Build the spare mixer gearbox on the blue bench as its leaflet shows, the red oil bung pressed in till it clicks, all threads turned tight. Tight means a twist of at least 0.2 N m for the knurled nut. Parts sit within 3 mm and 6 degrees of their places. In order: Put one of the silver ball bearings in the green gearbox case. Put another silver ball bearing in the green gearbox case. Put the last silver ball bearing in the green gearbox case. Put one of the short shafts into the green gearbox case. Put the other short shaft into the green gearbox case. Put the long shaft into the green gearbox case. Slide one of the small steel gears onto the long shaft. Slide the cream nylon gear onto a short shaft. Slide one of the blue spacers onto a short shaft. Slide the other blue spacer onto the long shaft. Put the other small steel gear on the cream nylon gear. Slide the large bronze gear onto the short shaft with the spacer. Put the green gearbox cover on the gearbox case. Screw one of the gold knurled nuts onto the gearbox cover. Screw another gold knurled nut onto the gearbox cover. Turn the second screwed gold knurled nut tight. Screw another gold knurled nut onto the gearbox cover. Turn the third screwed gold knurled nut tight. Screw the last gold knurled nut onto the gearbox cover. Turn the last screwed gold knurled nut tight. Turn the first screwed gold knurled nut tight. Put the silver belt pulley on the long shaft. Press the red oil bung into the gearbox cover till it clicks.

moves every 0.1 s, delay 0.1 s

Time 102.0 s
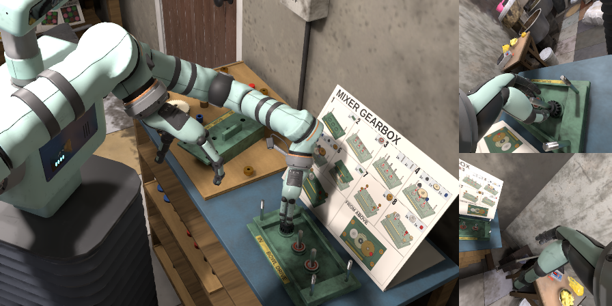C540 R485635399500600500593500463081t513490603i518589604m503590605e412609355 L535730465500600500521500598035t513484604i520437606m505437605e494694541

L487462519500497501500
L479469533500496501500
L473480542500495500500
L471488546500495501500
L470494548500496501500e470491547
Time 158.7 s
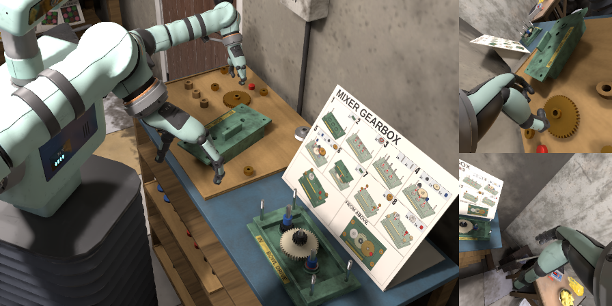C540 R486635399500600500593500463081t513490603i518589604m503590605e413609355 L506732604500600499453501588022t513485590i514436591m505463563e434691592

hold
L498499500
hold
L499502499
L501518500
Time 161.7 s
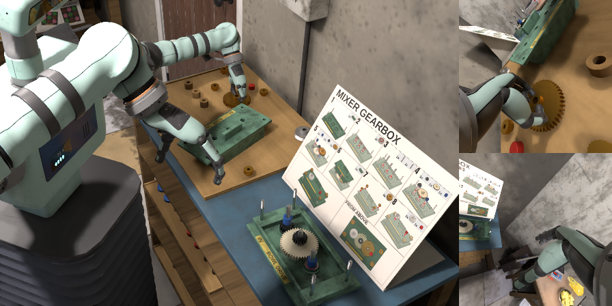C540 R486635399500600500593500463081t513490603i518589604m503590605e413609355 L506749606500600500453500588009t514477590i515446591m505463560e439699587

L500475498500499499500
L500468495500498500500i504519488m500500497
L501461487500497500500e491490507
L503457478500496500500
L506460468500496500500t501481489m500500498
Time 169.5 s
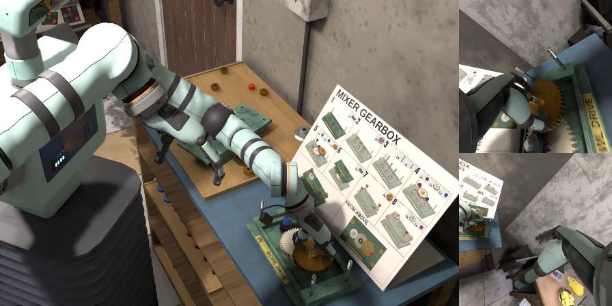C540 R485635399500600500593500463081t513490603i518589604m503590605e412609355 L548739438500600501415499553024t514485590i513436592m505463558e493702516

L499480501m500501504
L499479501i500501500
L499488501
hold
hold
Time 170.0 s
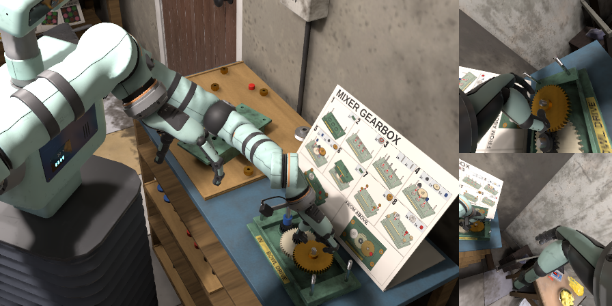C540 R485635399500600500593500463081t513490603i518589604m503590605e412609355 L548733439500600500415500553023t513485590i513436592m505464562e494700516

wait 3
Lt501501503i500497504m500500503
Lt501507510i501489511m499495519
Lt501517513i503480512m499475537
Lt501521509i504480507m500454537
Lt500517504i505490503m501456523
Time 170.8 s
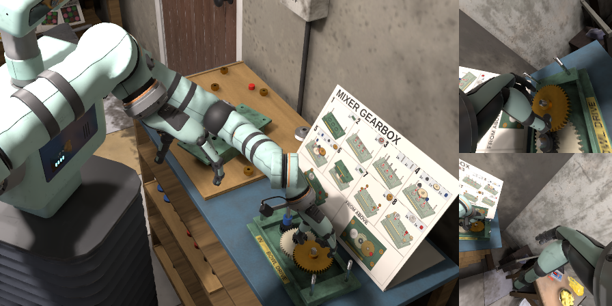C540 R485635399500600500593500463081t513490603i518589604m503590605e412609355 L548733439500600501415499553048t514497602i515420604m504452592e494700516

Lt499509500i504497501m501468506
Lt498504499i503498500
hold
L499496501500501500500t499496501i501503501m500503500
L497481505500502501500t500491501i500510501m500510500
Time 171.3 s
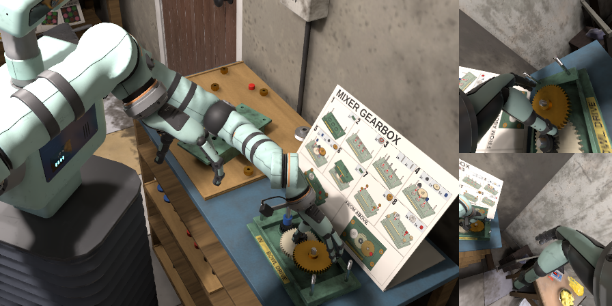C540 R485635399500600500593500463081t513490603i518589604m503590605e412609355 L548733439500600501415499553081t513510603i520412605m505411605e494700516

L495465511501502502500t500486501i500512501m500512500
L491461524501503502500t500494501i500510500m500511500
L485464535502503503500t500495500i500502499m500505500
L482475544502503503500t500497500i500502500m500503500
L480487550502503503500t500494500i499500500m500502500
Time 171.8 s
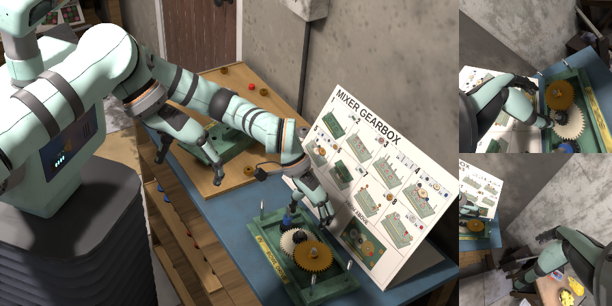C540 R485635398500600500593500463081t513490603i518589604m503590605e412609355 L543716450497600502418496557060t513498605i520425606m505425605e496696524

L479495551503502504500t500499500i500501500m500501500
L479500551503502504500t500495500i500502500m500503500
L479503551503503504500t501485499i500507500m500508499
L479505551503503504500t500499500i500500499m500501500
L479505551503503504500t500505500i500499500m500497500e476497544
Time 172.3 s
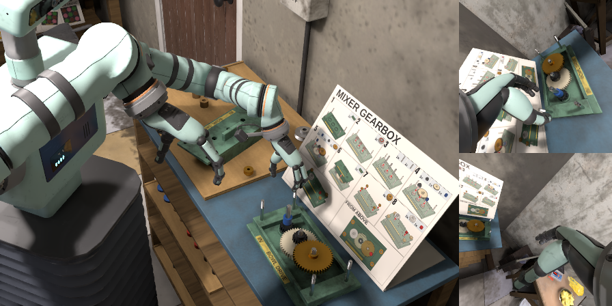C540 R485635399500600500593500463081t513490603i518589604m503590605e413609355 L532716478492599507421489561044t513487605i520429606m505431605e490696550

L479505551503503504500e473496542
L479505551503502504500e470492542
L479505551503502504500e467489540
L479505551503503503500e464489537
L478505551503503503500e462489533
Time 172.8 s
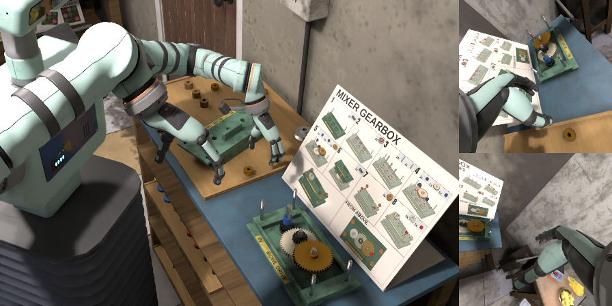C540 R485635399500600500593500463081t513490603i518589604m503590605e413609355 L520719506486598511425482564056t513495605i520427606m505427605e473693574

L478506551503503503500e460489529
L479505550504503503500e459491525
L479505549504502503500e460494519
L480505546503502503500e462496515
L484504537503502503500e470498510
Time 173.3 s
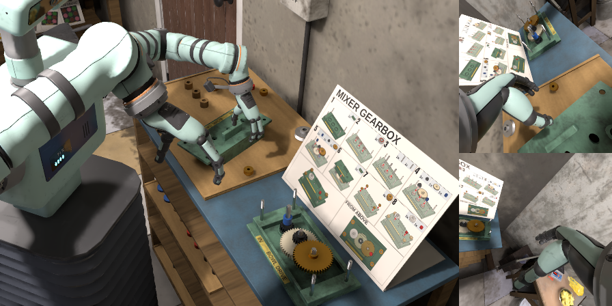C540 R485635399500600500593500463081t513490603i518589604m503590605e413609355 L509723534483597516430476567056t513495605i520427606m505427605e449689589

L488502527
L493500514502501501500
L497499504
hold
hold
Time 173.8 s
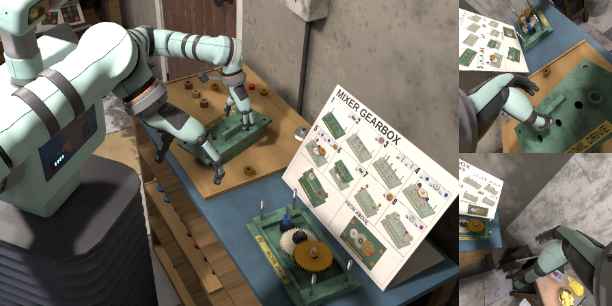C540 R486635399500600500593500463081t513490603i518589604m503590605e413609355 L505724544481596519432473568056t513495605i520427606m505427605e439688592

hold
hold
hold
L499499499
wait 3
L499511500500499500500
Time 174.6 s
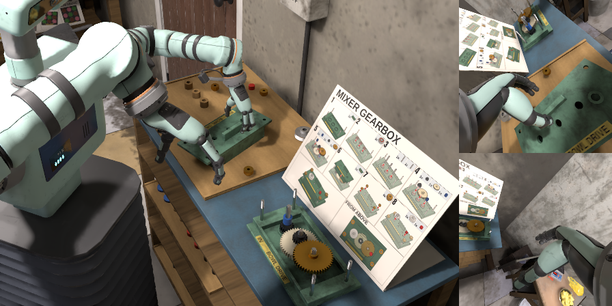C540 R486635399500600500593500463081t513490603i518589604m503590605e413609355 L505724544481596519432473568056t513495605i520427606m505427605e439688592

L500524500
L500526500
L500523500
L499515499e496514493
L499507499
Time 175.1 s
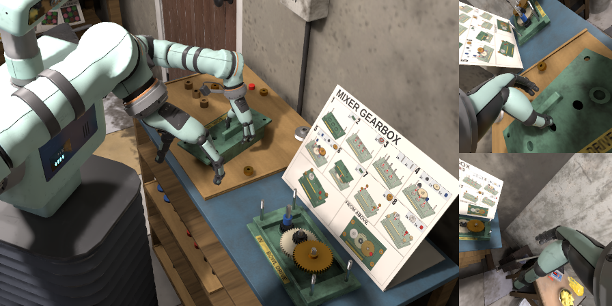C540 R486635399500600500593500463081t513490603i518589604m503590605e413609355 L505736544480596519431472567056t513495605i520427606m505427605e437695589

hold
hold
hold
Lt500496500i500503500m500505500
hold
Li500503500m500505500
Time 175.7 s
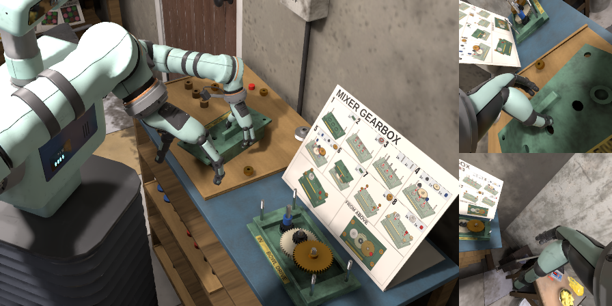C540 R485635399500600500593500463081t513490603i518589604m503590605e413609355 L505738544480596519431472567054t513494605i520427606m505427605e437697588

Lt500496500i500504500m501505500
Lt500496500m501505500
Lt500496500i500504500m500505500
Lt500496500i500505500m500505500
Lt500501500i500505500m499500500
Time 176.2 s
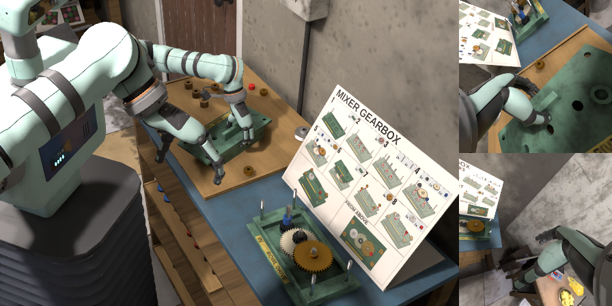C540 R485635399500600500593500463081t513490603i518589604m503590605e413609355 L505738544480596519431472567042t513489605i520433606m506435605e437697588

Li500506500
Lt500493499i500503499m500504499
Lt501479496i499509498m500511497
Lt502468491i499515496m500516495
L498494500t503467490i498517496m499516494
L499487500t503467489i498518495m499518494
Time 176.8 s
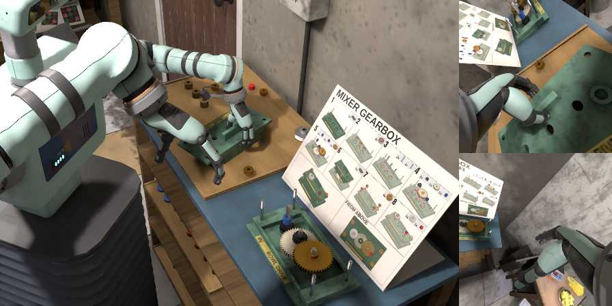C540 R485635399500600500593500463081t513490603i518589604m503590605e413609355 L505738544481596519431473567037t513485604i520436605m505436605e436698588

L500478498500497500500t503468490
L500471496501493500500
L502463492501489501500e515478509
L505458487500486501500e522473508
L509460481500484501500e530467506
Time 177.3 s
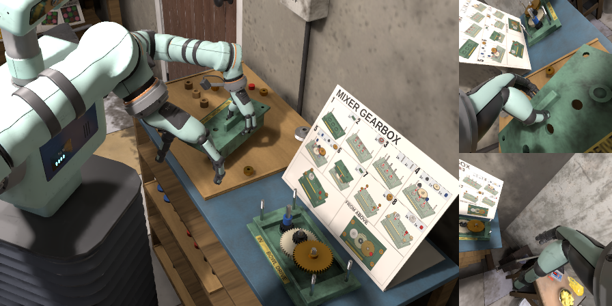C540 R486635399500600500593500463081t513490603i518589604m503590605e413609355 L506725542479597515423474558036t513485604i519436605m505436605e439691591

L513465474501483501500e538464502
L517470469501483500500e543463496
L518475465500483500500
L518480464499483501500
L519483464499482500500e545483477
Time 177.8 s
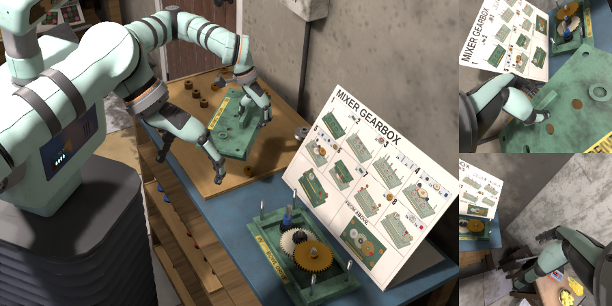C540 R486635399500600500593500463081t513490603i518589604m503590605e413609355 L516710526476597508408474530036t514485604i519436605m505436605e460673590

L519484463500482500500t501469490e545497471
L520486461500483500500
L520487460499483500500
L520488460499483500500
L519489460500483500500
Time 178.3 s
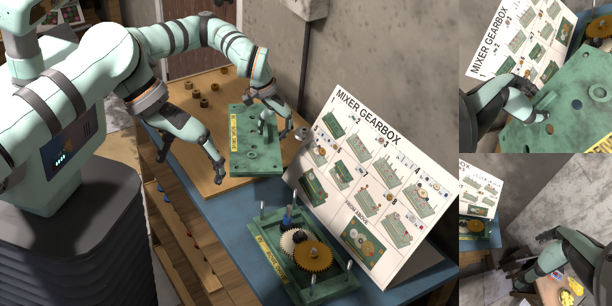C540 R486635399500600500593500463081t513490603i518589604m503590605e413609355 L528705505475597499403475498036t513485604i519436605m505436605e483669574

L519490460500483500500
L519493460499483500500e527502455
L518497461499483500500
L514503469499486500500
L507510481499491500500
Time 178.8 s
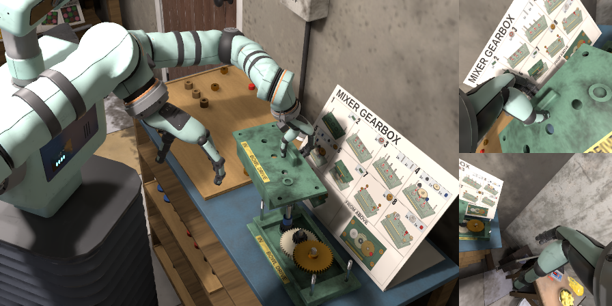C540 R486635399500600500593500463081t513490603i518589604m503590605e412609355 L539704484477597492409476467036t513485604i519436605m504436605e500669551

L502510492499495500500
L499503498
hold
hold
hold
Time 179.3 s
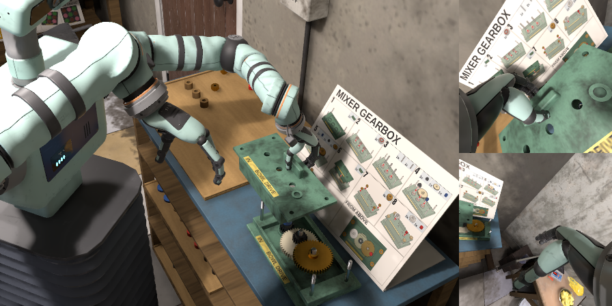C540 R486635399500600500593500463081t513490603i518589604m503590605e412609355 L541708481479597490411477461036t513485604i519436605m504436605e502671545

L503496488500501502500
L508496477
L511496468499501502500
L513497463
L515499459499502501500
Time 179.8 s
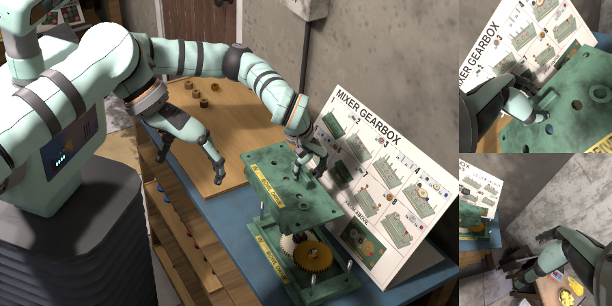C540 R486635399500600500593500463081t513490603i518589604m503590605e412609355 L546709470477597491411475462036t513485604i519436605m505436605e504671536

L515502459499502501500
L510512467
L506522479
L502523491t500469490m500519493
L499517499
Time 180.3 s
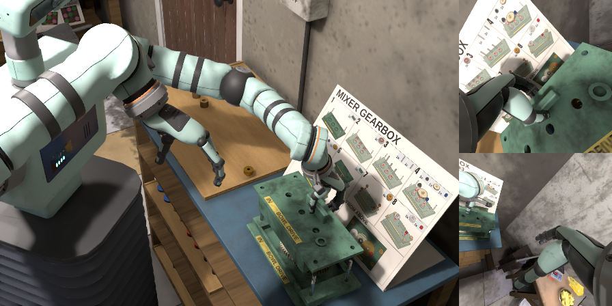C540 R486635398500600500593500463081t513490603i518589604m503590605e412609355 L552718453476597492411474463036t513485604i519436605m504436605e505675515

L498507502
L498499501
hold
L498495500499500501500
hold
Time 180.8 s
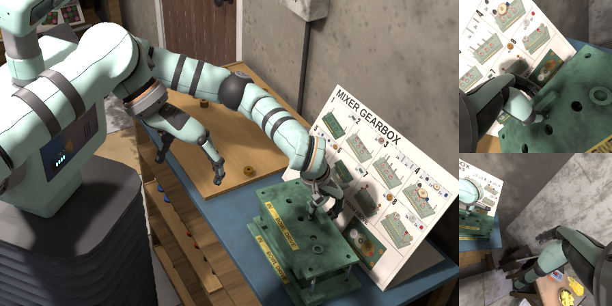C540 R486635399500600500593500463081t513490603i518589604m503590605e412609355 L552723453477597491410475463036t511485604i519436605m505436605e504678514

L500496501498497501500
L500498502497494501500
L499499502t503469490i499518496
L499499501
L498499501
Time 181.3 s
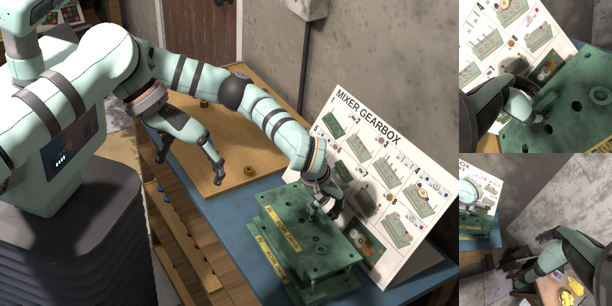C540 R486635399500600500593500463081t513490603i518589604m503590605e412609355 L553724453477597487412474459036t511484604i520436605m505436605e504679514

L498499501
L498498501
L499499501
L499499501
L498499501
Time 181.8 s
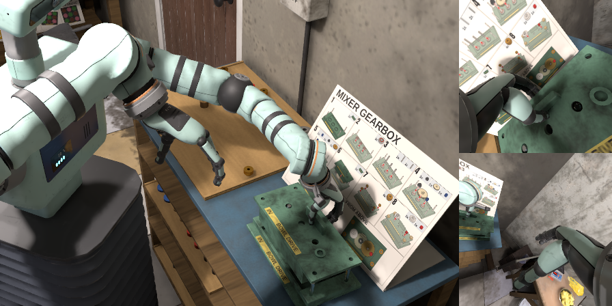C540 R486635399500600500593500463081t513490603i518589604m503590605e412609355 L553726453477597488412474459036t512485604i520436605m505436605e503680514

hold
Lt504469490
hold
hold
hold
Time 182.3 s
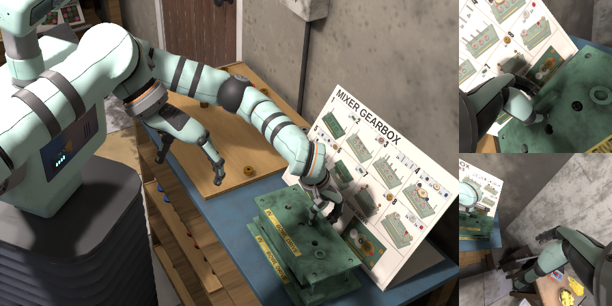C540 R486635399500600500593500463081t513490603i518589604m503590605e412609355 L553727453477597488412474459036t513485604i520436605m505436605e503680514

hold
L499495502
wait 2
L498498502
L498502502
L499504501
L499503501
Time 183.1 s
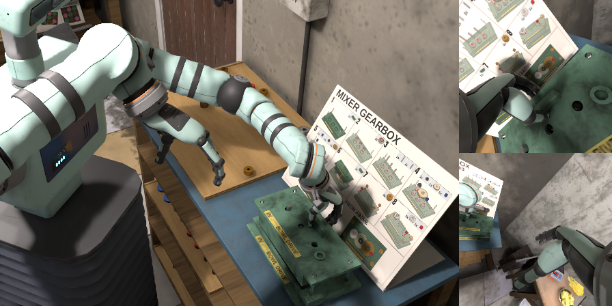C540 R486635398500600500593500463081t513490603i518589604m503590605e412609355 L553728453477597488412474460036t513485604i520436605m505436605e503681514

L499501502
L498500502
L498500501
L499499501
L499498502
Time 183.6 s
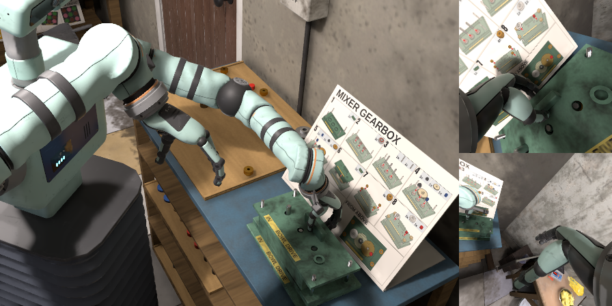C540 R486635398500600500593500463081t513490603i518589604m503590605e412609355 L553732453477597488412474460036t513485604i520436605m505436605e502682514

L499498502
hold
hold
hold
L498500501t502476493i499514497m499515495
Lt501492499i500505500m500505499
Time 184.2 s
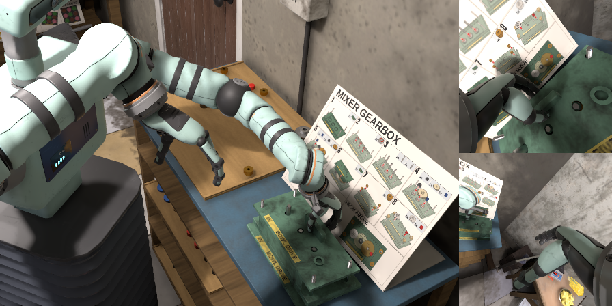C540 R485635398500600500593500463081t513490603i518589604m503590605e412609355 L553732453477597488412474460036t513485604i520436605m505436605e502683514

L498499501500500501500t500501500i500499500m500499500
L498499501t500501500i500499500m500499500
Lt500501500i500498500m500498500
Lt500502500i500498500m500498500
Lt500506500i499495500m500495500
Lt500508500i499492500m500492500
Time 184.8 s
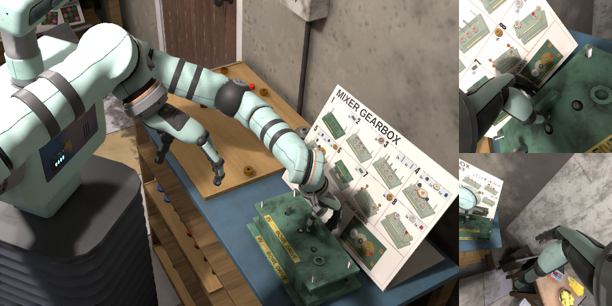C540 R485635399500600500593500463081t513490603i518589604m503590605e412609355 L553732453477596488412474459042t513488604i521433606m505433605e502683513

Lt500506500i500495500m500495500
Lt500503500m500498500
L499496501
L499488501
L499478501501500500500t500499500
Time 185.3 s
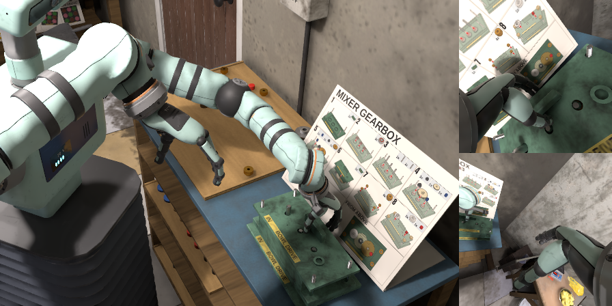C540 R485635399500600500593500463081t513490603i518589604m503590605e412609355 L552732453476596488413473459055t513495604i520427606m505427605e502683514

L499469502501501500500
L498464506
L495462517501502500500
L492463529501504500500
L490471540500504499500
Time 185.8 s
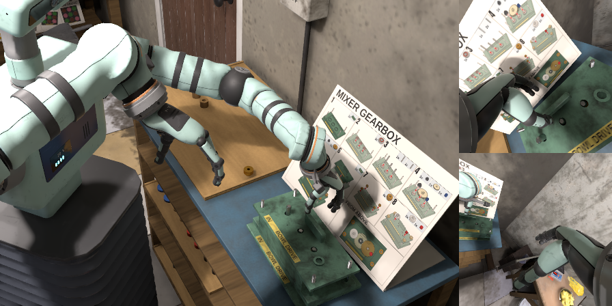C540 R485635398500600500593500463081t513490603i518589604m503590605e412609355 L552716457477597489412474461054t513494604i520427606m505427605e505676518

L489481547500504499500e497496546
L488490551501505500500e492500548
L488495552501505500500e488500549
L488499551501505500500e483500549
L487501551501505500500e479500547
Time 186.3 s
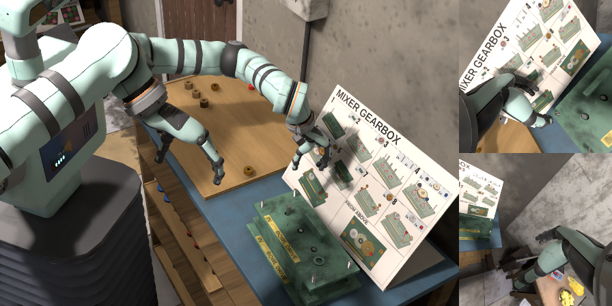C540 R485635399500600500593500463081t513490603i518589604m503590605e412609355 L546707482479597492408477469054t513494604i520427606m505427605e501673545

L487501552501506499500e475499547
L488502552501506499500
L488503551501506499500
L489502551501507499500
L491502552501507499500
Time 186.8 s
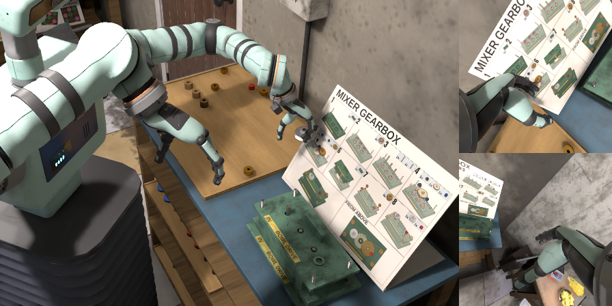C540 R485635399500600500593500463081t513490603i518589604m503590605e413609355 L539709510481598495404480479054t513494604i520427606m505427605e486671571

L494502552501507499500e464485532
L502502549501508498500
L509503548501508498500
L506504549501508498500e474491516
L499504550500509498500e469496517
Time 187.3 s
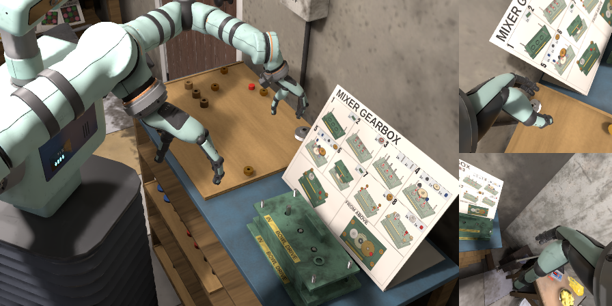C540 R485635399500600500593500463081t513490603i518589604m503590605e413609355 L539711538483599498402483494054t513494604i520427606m505427605e468663587

L494504550500509497500e468506515
L491503551501509497500e470515512
L489503552501509497500
L489505551501510498500
L490504550501510498500
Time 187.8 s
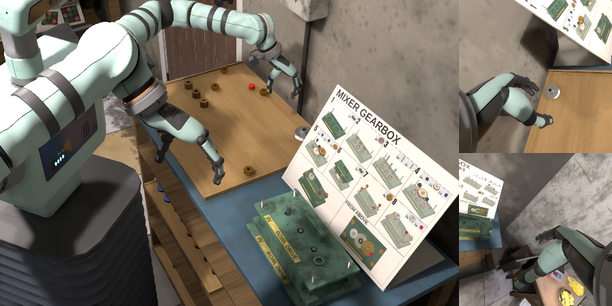C540 R485635399500600500593500463081t513490603i518589604m503590605e413609355 L537713567489599500401489511054t513494604i520427606m505427605e450668595

L490505550500510497500
L489507550500511497500
L489509549500512498500
L490513547500512498500
L491518545500512497500
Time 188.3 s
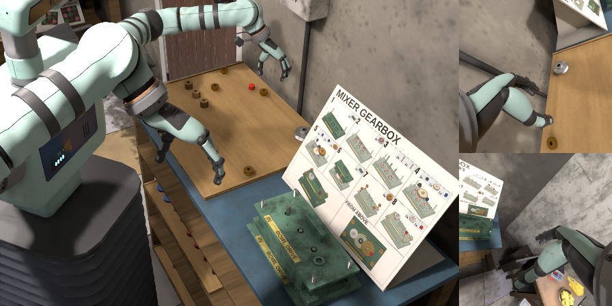C540 R486635399500600500593500463081t513490603i518589604m503590605e413609355 L532717595494600501405494531054t513494604i520427606m505427605e441678595

L492526538500512497500
L493532529500511498500
L496530517500509498500
L498524507500507498500
L499512501
